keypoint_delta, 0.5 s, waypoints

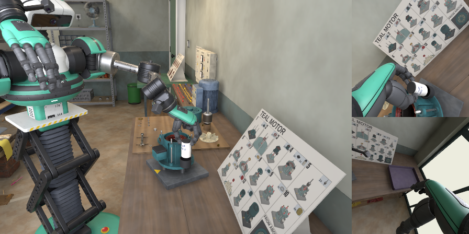R -311 115 552, 0 100 0, 80 0 -60, 96, tips 15 -12 123, 21 106 124, 4 106 125, -13 107 122, -28 104 102. L 38 374 759, 2 99 13, -100 1 4, 27, tips 14 -25 124, 23 -67 125, 5 -67 125, -10 -43 56, -22 -42 51. Base. Camera 539, 0 35 94, 100 0 0

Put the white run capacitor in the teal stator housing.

R500500500 L499517501515499500485500502t504472490i498515496m500514495r500500500l500500500 B500500500
